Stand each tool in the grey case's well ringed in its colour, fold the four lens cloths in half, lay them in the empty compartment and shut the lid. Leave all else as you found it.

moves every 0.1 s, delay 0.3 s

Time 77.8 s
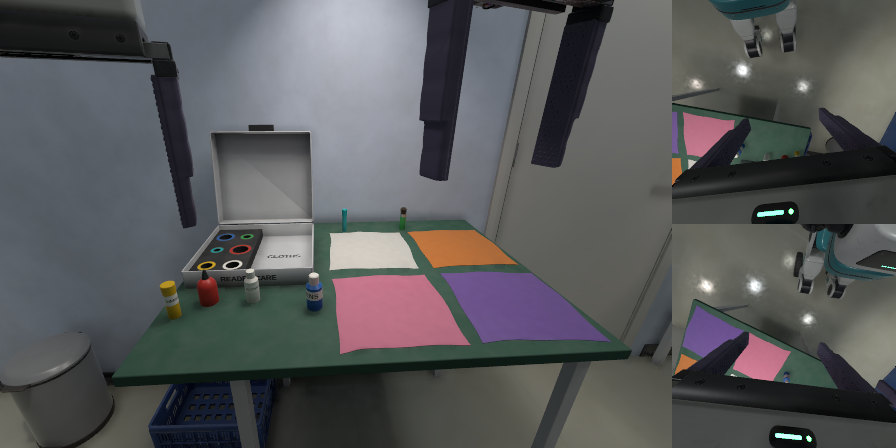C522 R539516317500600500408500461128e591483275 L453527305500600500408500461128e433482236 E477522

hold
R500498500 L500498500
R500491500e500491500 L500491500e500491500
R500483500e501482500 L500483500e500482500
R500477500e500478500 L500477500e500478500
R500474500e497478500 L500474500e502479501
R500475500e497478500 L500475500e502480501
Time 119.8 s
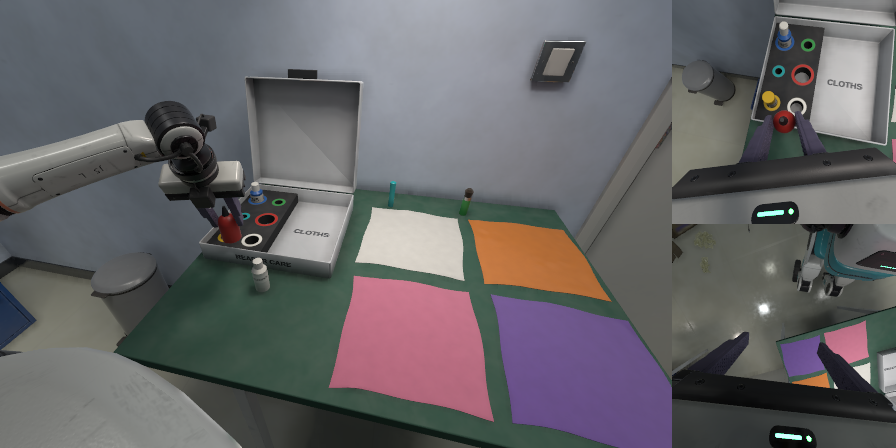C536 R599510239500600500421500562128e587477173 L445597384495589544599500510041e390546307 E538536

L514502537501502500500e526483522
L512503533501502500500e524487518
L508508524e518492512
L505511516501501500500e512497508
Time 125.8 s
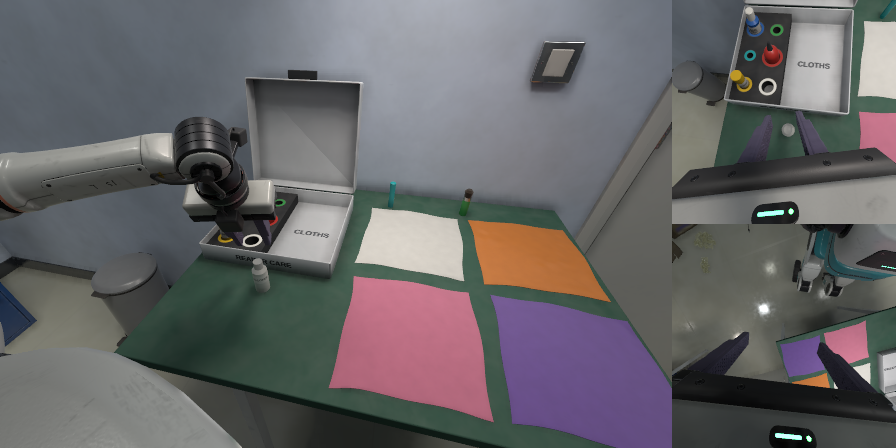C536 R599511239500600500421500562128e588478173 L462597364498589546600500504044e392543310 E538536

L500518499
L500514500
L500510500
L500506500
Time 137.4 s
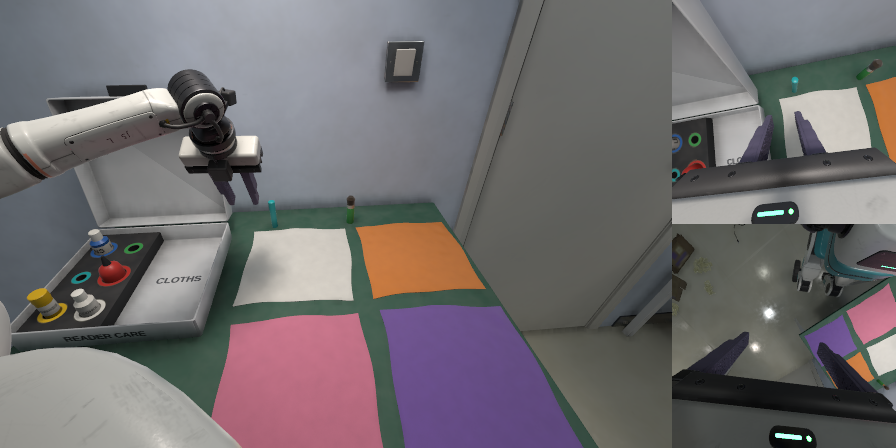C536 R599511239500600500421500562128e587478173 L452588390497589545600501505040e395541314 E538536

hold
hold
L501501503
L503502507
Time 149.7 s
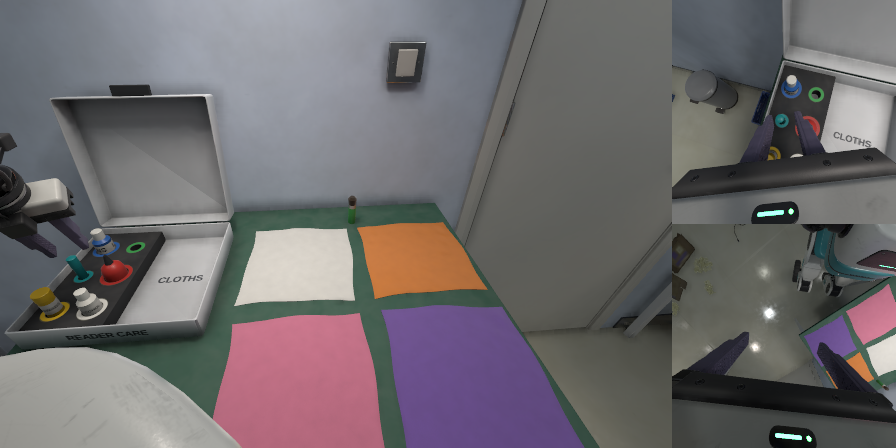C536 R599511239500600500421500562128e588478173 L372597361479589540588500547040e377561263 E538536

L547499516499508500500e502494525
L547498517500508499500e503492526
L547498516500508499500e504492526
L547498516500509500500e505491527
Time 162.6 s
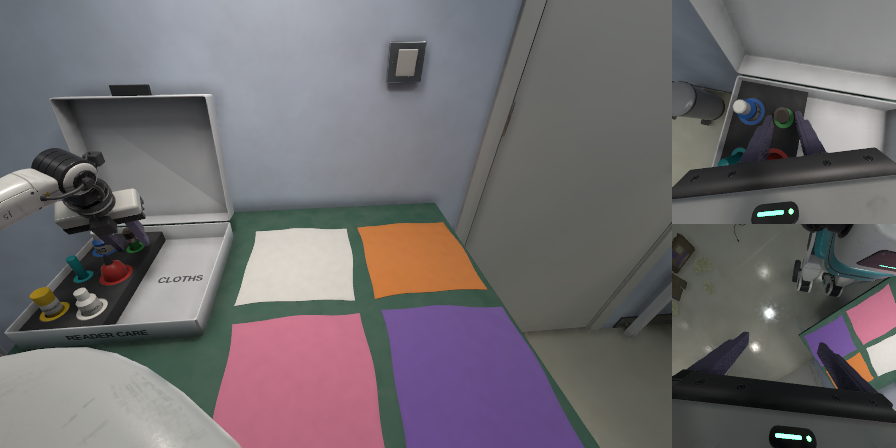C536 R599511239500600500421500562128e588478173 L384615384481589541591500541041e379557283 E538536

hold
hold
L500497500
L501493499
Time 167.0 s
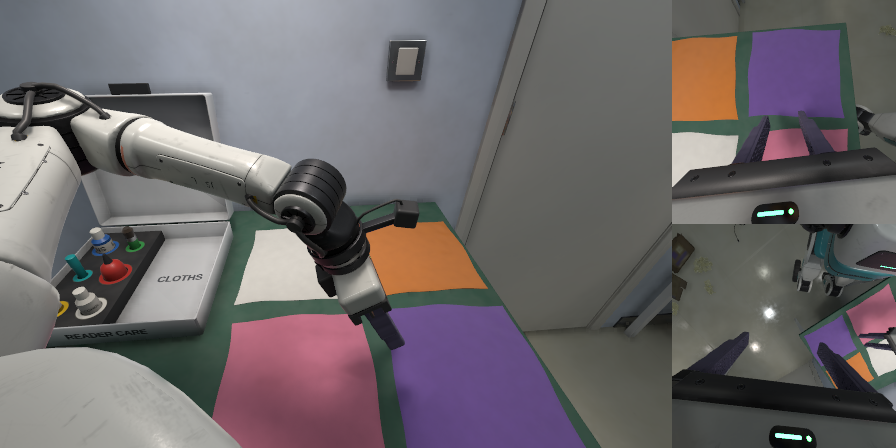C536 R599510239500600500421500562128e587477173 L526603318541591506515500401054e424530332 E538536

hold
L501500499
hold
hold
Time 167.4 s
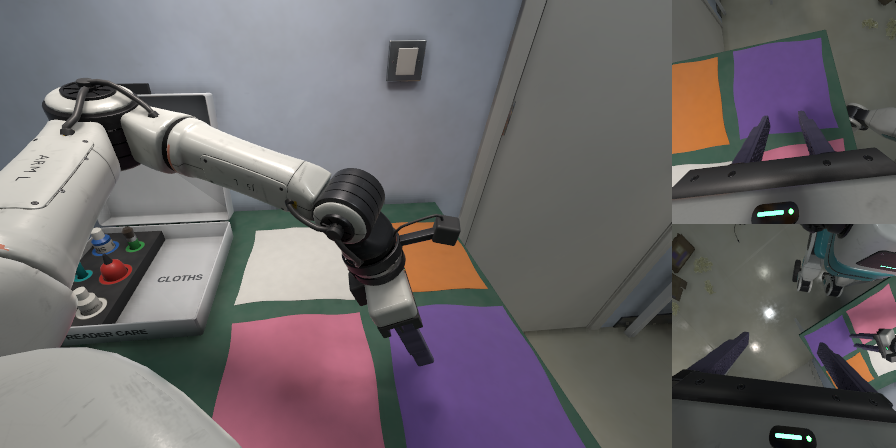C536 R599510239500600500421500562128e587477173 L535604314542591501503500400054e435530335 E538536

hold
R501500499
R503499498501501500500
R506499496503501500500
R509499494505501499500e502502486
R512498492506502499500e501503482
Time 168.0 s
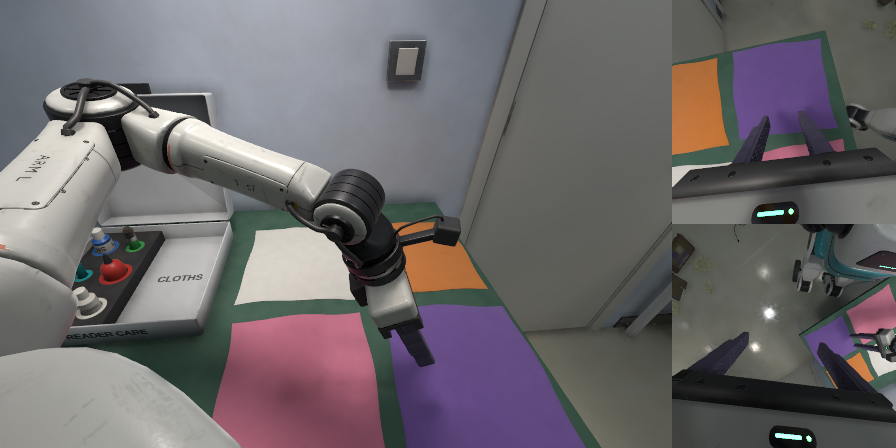C536 R599510239500600500421500562128e588477173 L535604314543591501503500400054e436530335 E538536

R514498491507503500500e502506480
R517499489508503500500e503509478
R519499487510502499500e503512474
R521500486511502499500e503516472
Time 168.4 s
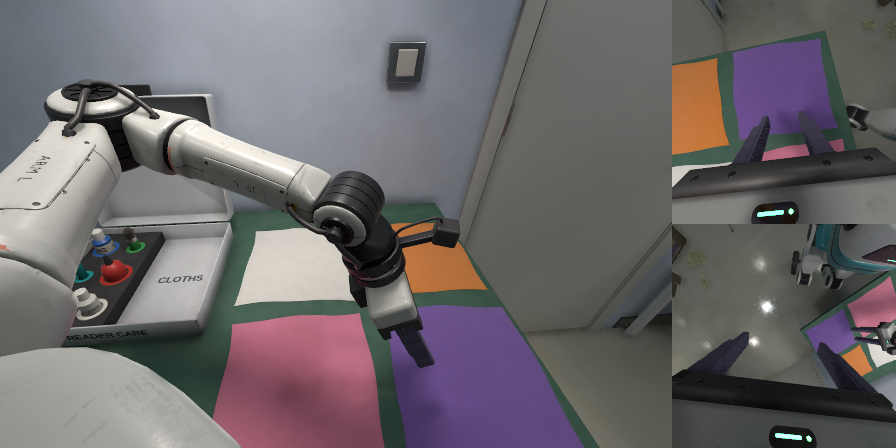C536 R604510236501600508423496564128e588479168 L535605314543590501503500400054e436530335 E538536

R522501485512503499500e504519471
R523503485513502499500e505522470
R524505486514501499500e507526469
R524508488515501500500e508531471
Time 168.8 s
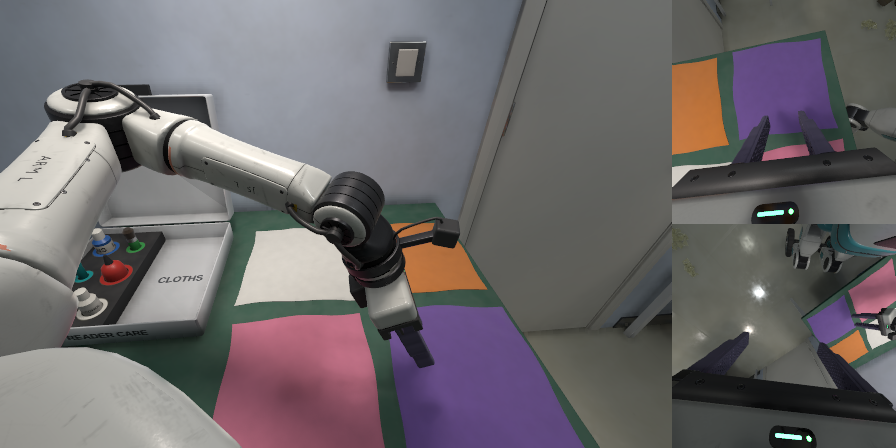C536 R612510230502597523426486565128e590485157 L535605314543590501503500400054e436530336 E538536

R524510491515500500500e509535474
R523511496516498499500e511538477
R520513502516497499500e513541481
R517514508517496498500e515543487
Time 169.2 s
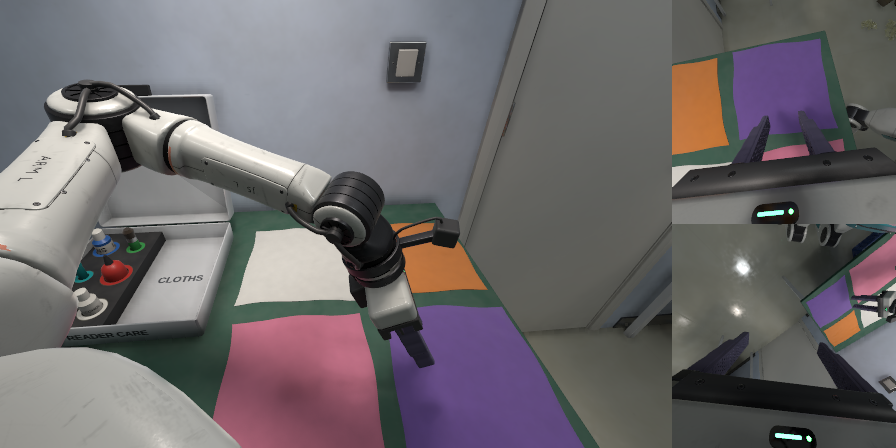C536 R622513224503590544427472562128e593496143 L535605314543590501503500400054e436530336 E538536

R514513516517494498500e516547492
R509511524517492497500e519545501
R503509532517490496500e521546508
R496505541517488495500e522544516
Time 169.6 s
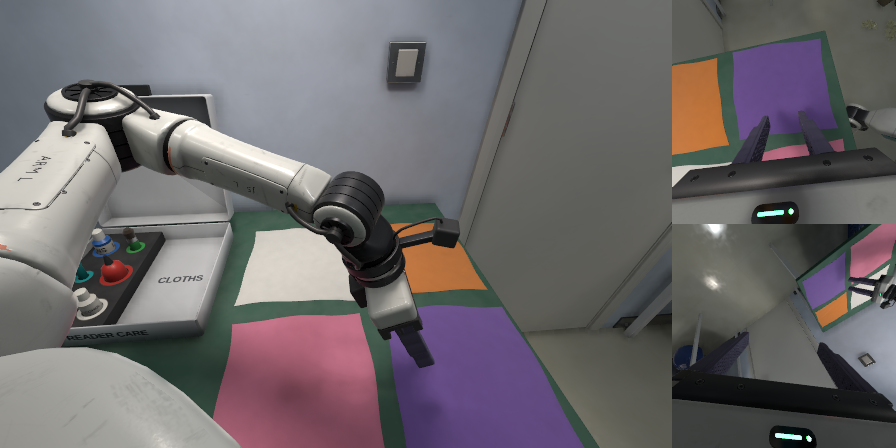C536 R631518226502575566423459548128e598515135 L535605314543590501503500400054e435530335 E538536

R489503548517486494500e524540525
R484504553515484494500e524536533 Le499500500
R479506557512483493500e525530541
R474512563509481493500e524524550
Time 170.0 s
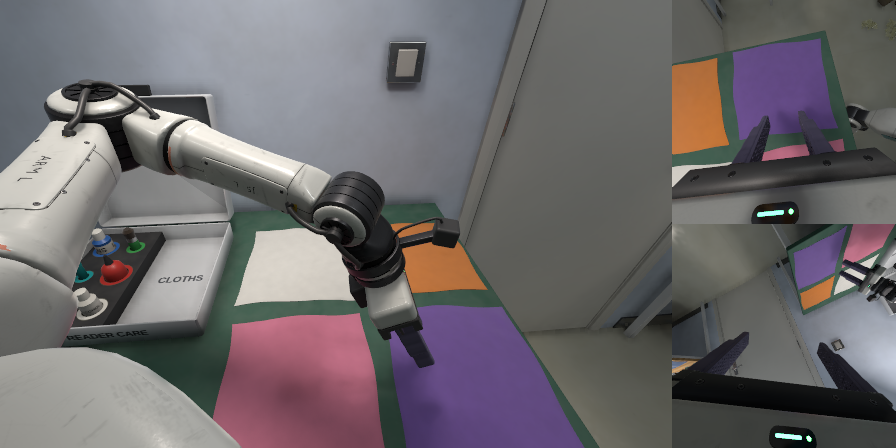C536 R631522242493556583414455523128e608535138 L535605314542591501503500400054e436530336 E538536

R471524564504480493500e520519553
R469535561500479492500e515513552
R466543557497479491500e511508553 L500500500
R463549553495479489500e507505552
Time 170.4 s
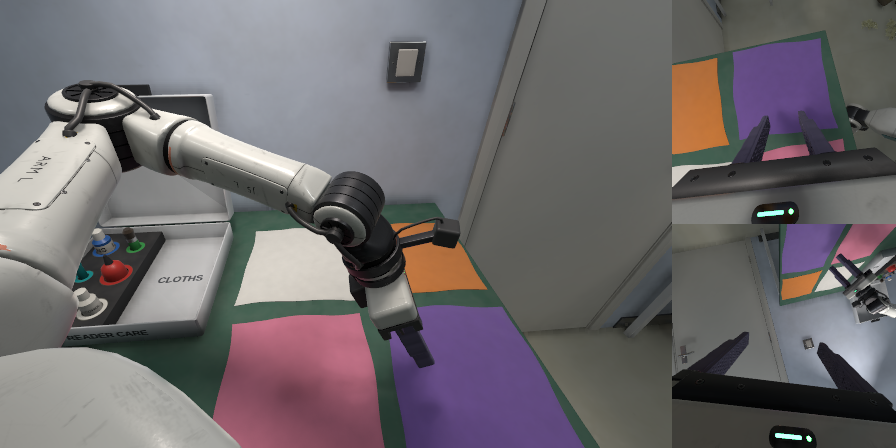C536 R621527268474544586408463492128e618548156 L535605314542591501503500400054e436531335 E538536

R460552548493479487500e503501552
R457553542493479486500e500496551
R456553536493478485500e497491548
R458552530492478483500e493489549
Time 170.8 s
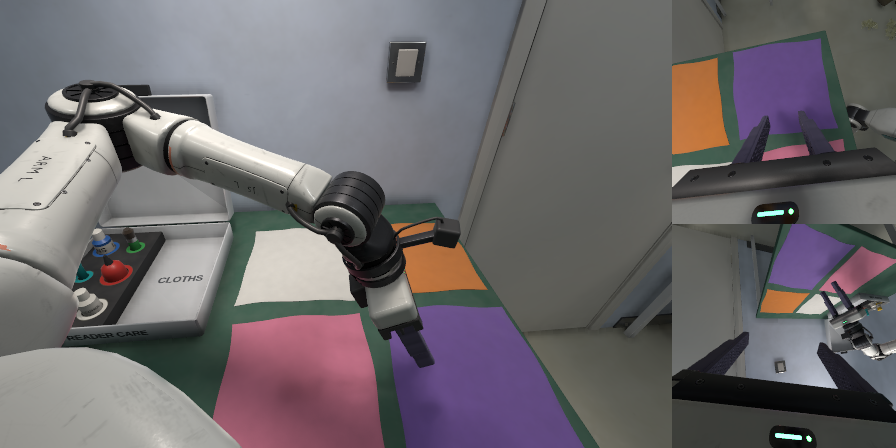C536 R605546292456554572410476463128e624552180 L535605314542591501503500400054e436530335 E538536

R461550523492479481500e490487546
R465549518493479480500e487487544
R472547513494479480500e486484540
R478543509494480480500e483482538
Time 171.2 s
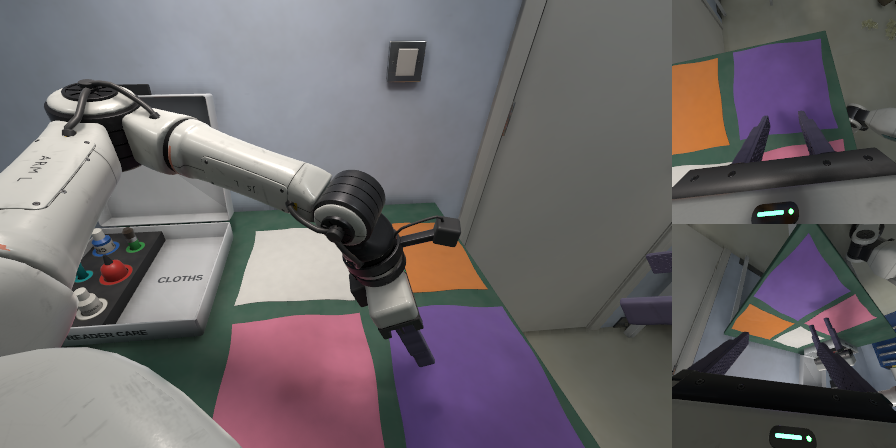C536 R586568308451573548424490436128e622549203 L535605314542591501503500400054e436531335 E538536

R485538506494481479500e481480536
R491534504494481479500e480482532
R498530502494482480500e480482527
R503525501494484481500e480484524
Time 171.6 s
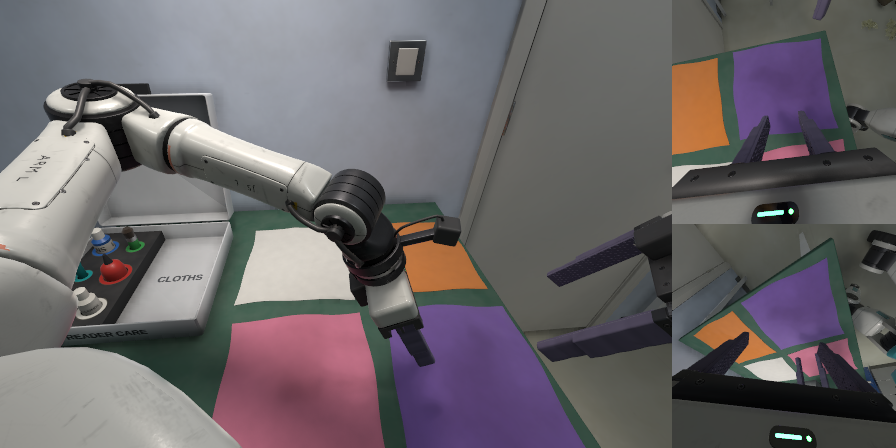C536 R574588313464590526447503415128e616542222 L535604314542591501503500400054e436530335 E538536

R507520501495486481500e480485522
R509516501496487482500e481485519
R511511502496488484500e482487516
R513507502496489486500e483488514
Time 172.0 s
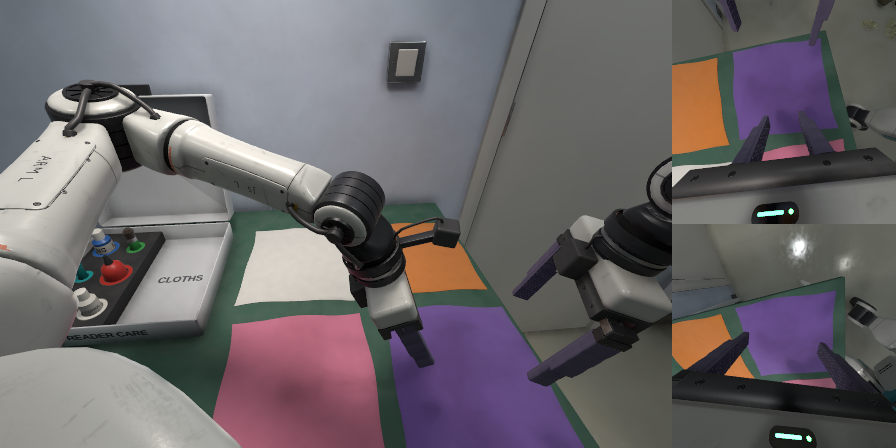C536 R574600314488599510473506404128e607534235 L535605314542591501503500400054e436531335 E538536

R513505502496490487500e483488513
R512503502497492488500e486491510
R510501502498494490500e488493509
R508500501498495492500e491495506
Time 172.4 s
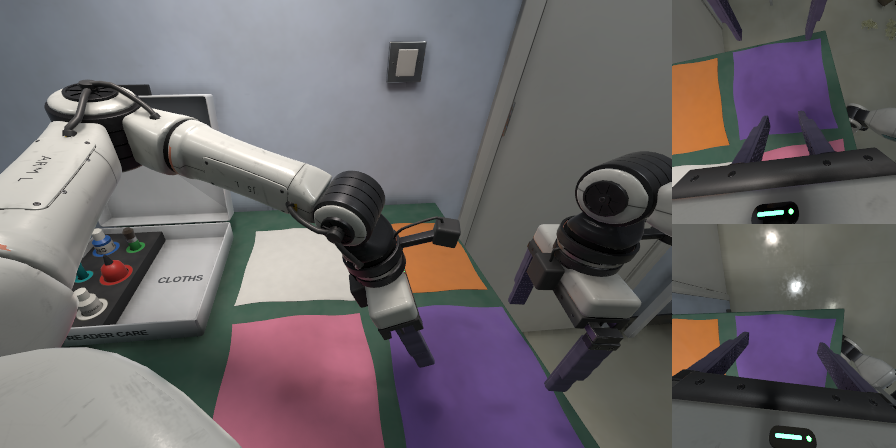C536 R579605315510599503492504400128e599528242 L535605314542591501503500400054e436530335 E538536

R507499501498497494500e493495503
R504500500499498497500
R501500500
hold
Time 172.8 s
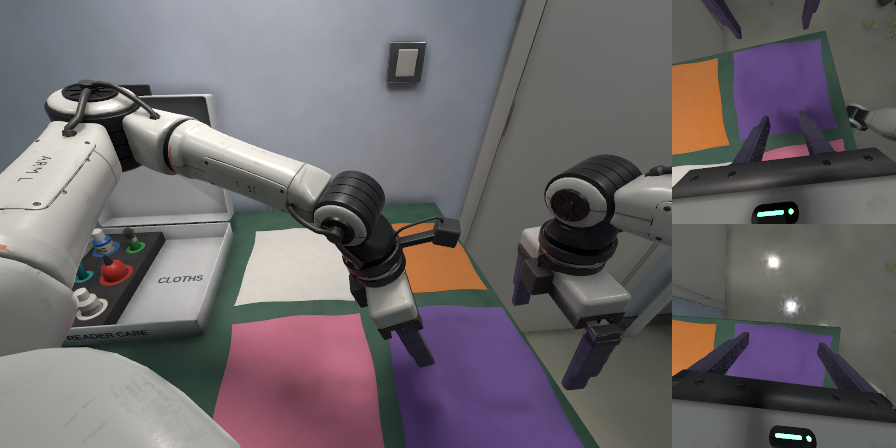C536 R583605316524597501502501400128e593525246 L535605314543591501503500400054e436530335 E538536

hold
R500500500 E497501
E480505
E450512
E416520
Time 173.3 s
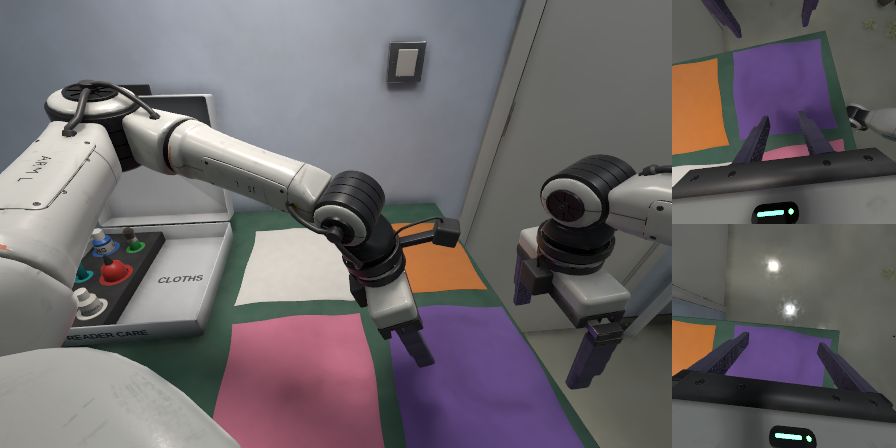C536 R584605316526597501503500400128e592524246 L535605314543591501503500400054e436530335 E538536

E390526
E379528
E387526
E411520
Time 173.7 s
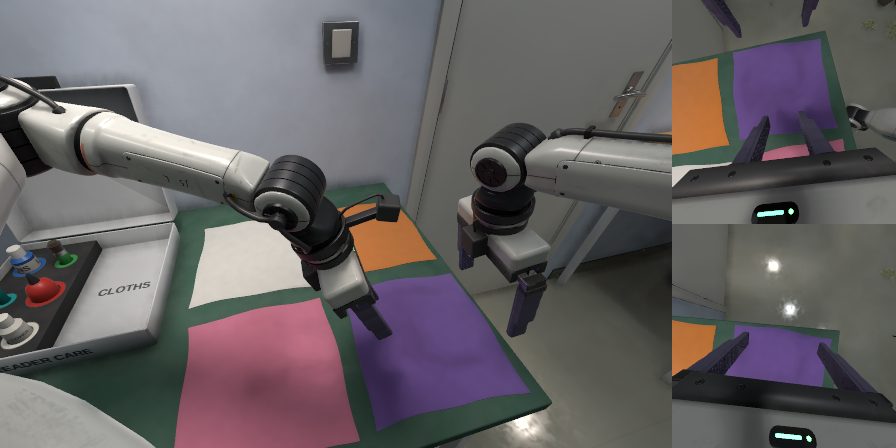C539 R562604332525597507526500403128e586523267 L514604320541591511526500403054e412529318 E525539

E446512
hold
hold
hold
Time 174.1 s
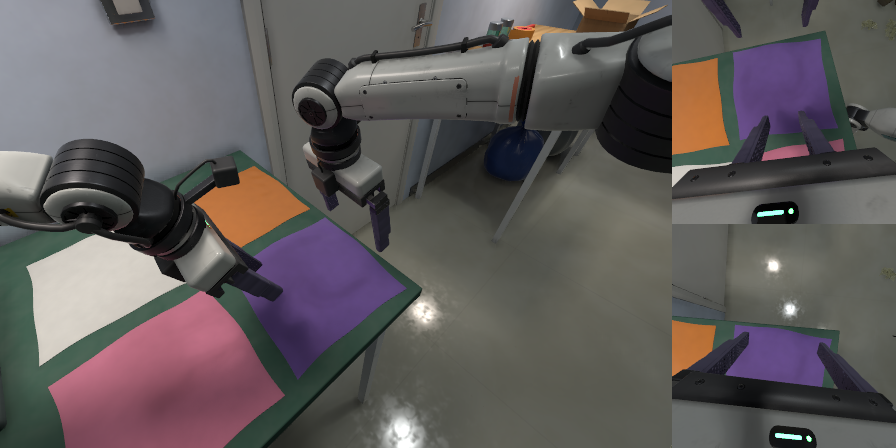C545 R509602349519597517566500425128e560521301 L472601316532591528566500425054e382527269 E498545

hold
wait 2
R500502500 L500502500
R500504500500500500482 L500504500
R500508500 L500508500
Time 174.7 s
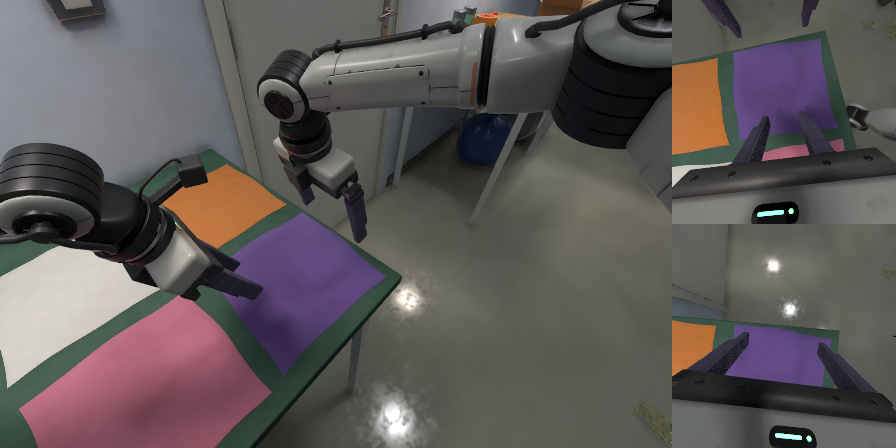C546 R502601349518597518570500429128e555521304 L467601314530591530570500429054e380527262 E495546

R500512500500500500464 L500512500
R500515500 L500515500
R500516501500500500460 L500516500
R500517501500500500468 L500517500e503504504
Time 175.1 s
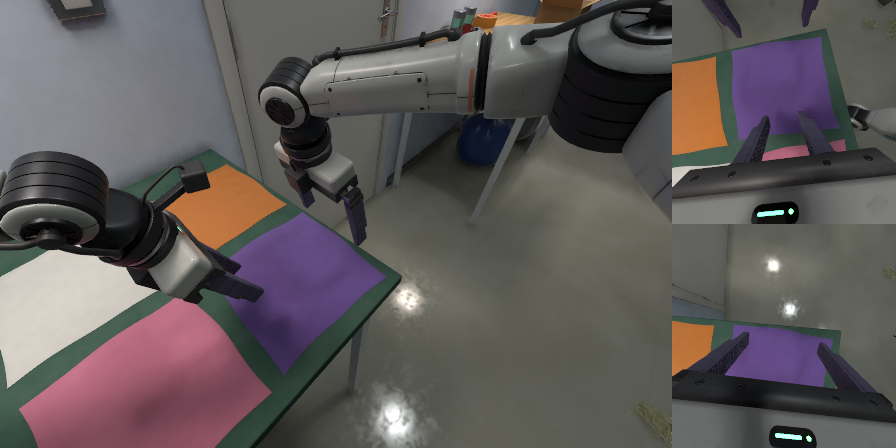C546 R502604349518597518570500429128e555522304 L467604314531591530570500429054e380527263 E495546

R500517500500500500468 L500517500
R500516499 L500516500
R500515500 L500515500
R500513500e496505501 L500513500
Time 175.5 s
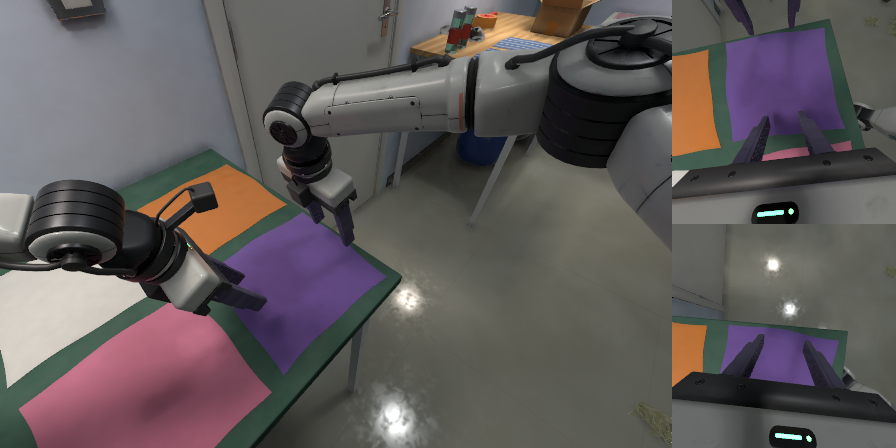C546 R502611349518597518570500429063e555526305 L467611314530591530570500429054e380530264 E495546

R500511500e497502500 L500511500
R499508500 L499508500
R500507500 L500507500
R500505500 L500505500
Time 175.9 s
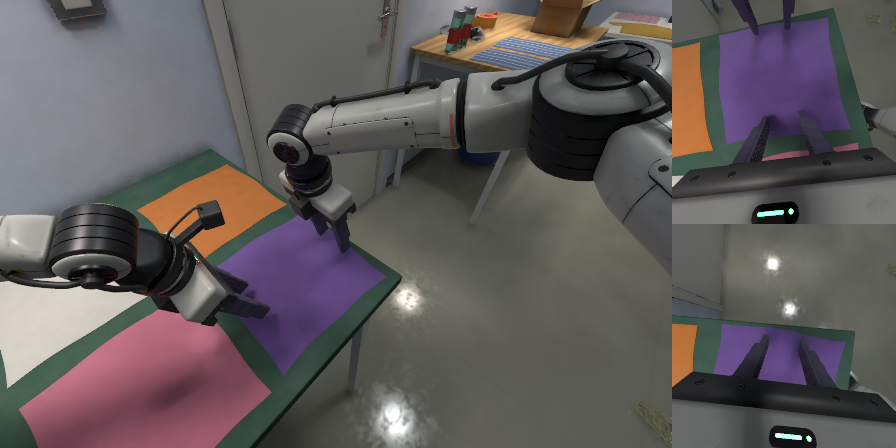C546 R502617349518597518570500429055e554529305 L467617314530591530570500429054e381533265 E495546

R500503500
L500501500
hold
hold
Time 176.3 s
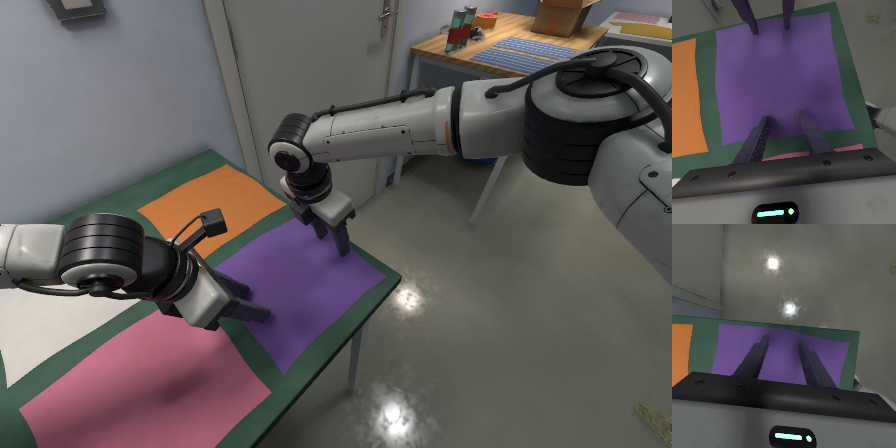C546 R502620349518597518570500429055e553530305 L467620314530591530570500429054e381535266 E495546

hold
R500501500 L500500500
R500502500 L500501500
R500503500 L500502500
R500503500 L500503500
hold
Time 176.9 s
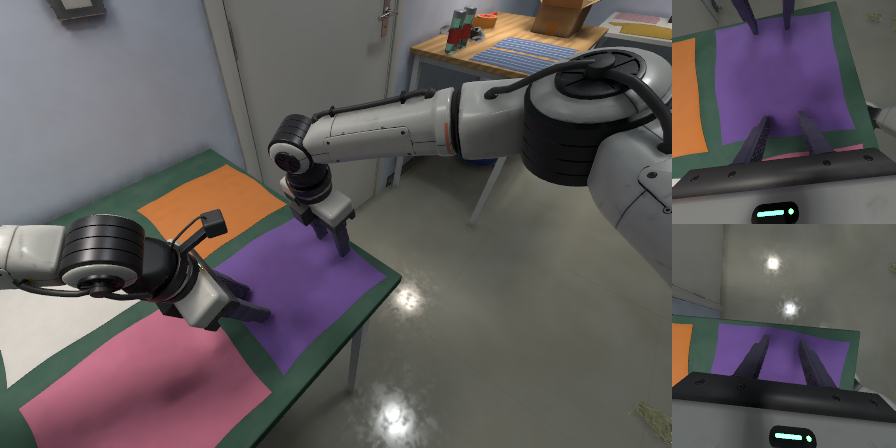C546 R502620349518597518570500429055e553531305 L467620314530591530570500429054e381535266 E495546

hold
R500502500500500500494 L500501500499500500494
hold
hold
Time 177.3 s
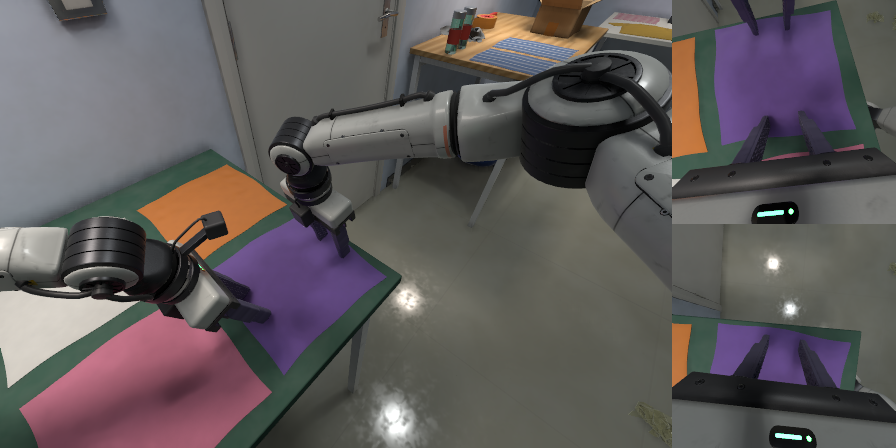C546 R502621349518597518570500429055e553531305 L467621314530590530570500429054e381535266 E495546

R500502500500500500497
L500501500500500500500
hold
hold
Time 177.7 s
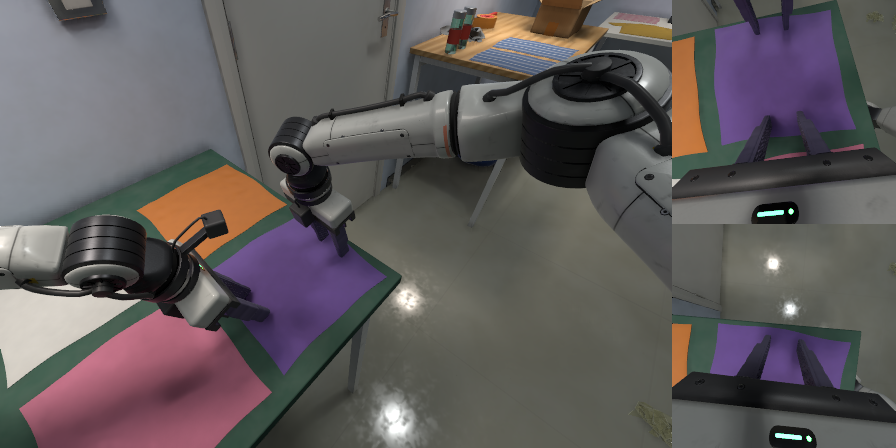C546 R502621349518597518570500429047e553531305 L467620314530591529570500429048e381535266 E495546

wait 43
R500502500500500500494 L500501500500500500494
hold
hold
hold
L500501500500500500497
R500502500500499500497
hold
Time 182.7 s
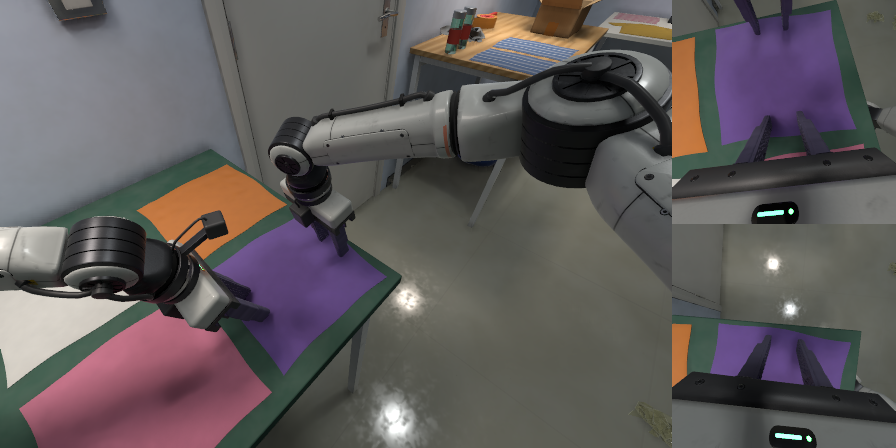C546 R502621349518597518570500429047e553531305 L467620314530591530570500429042e381535266 E495546

R500502500500500500500
R501502500500500500494 L500501500499500500494
hold
R500502500500500500497 L500501501500500500497
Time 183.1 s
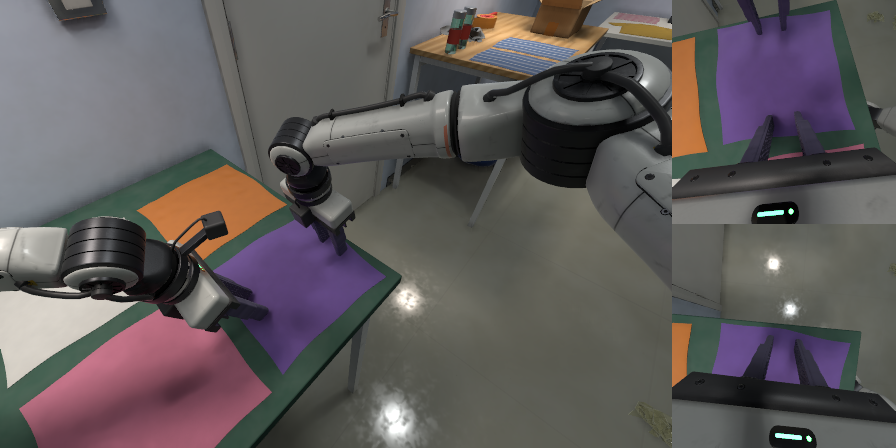C546 R502621349518597518571500429039e553531305 L467620314530590530570500429039e381535266 E495546

hold
hold
R500502501500500500494 L500501500500500500494
hold
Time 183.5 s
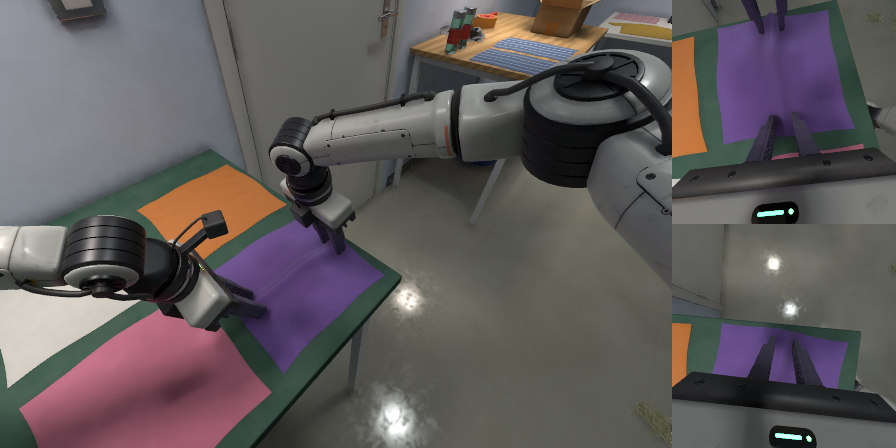C546 R502621349518597518570500429031e553531305 L467620314530591530570500429030e381535266 E495546

R500502500500500500497 L500501500500500500497
hold
hold
R500502500500500500494 L500501500499500500494
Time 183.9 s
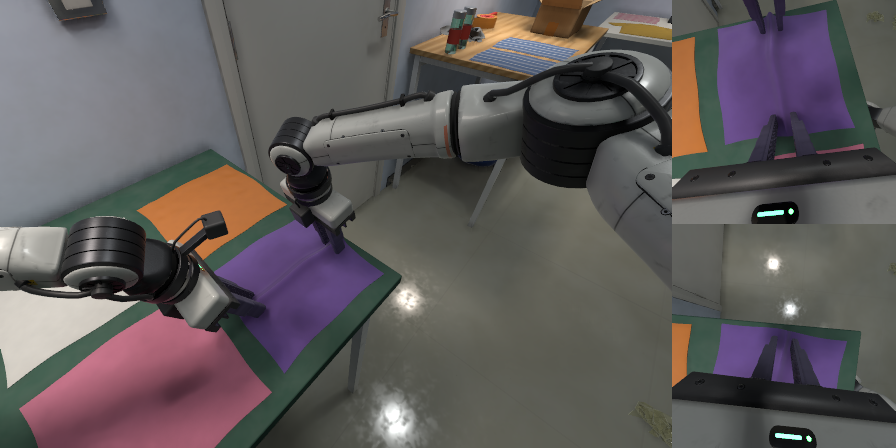C546 R502621349518597518570500429025e553531306 L467620314530591530570500429025e381535266 E495546

hold
R500502500500500500497 L500501501500500500500
hold
hold
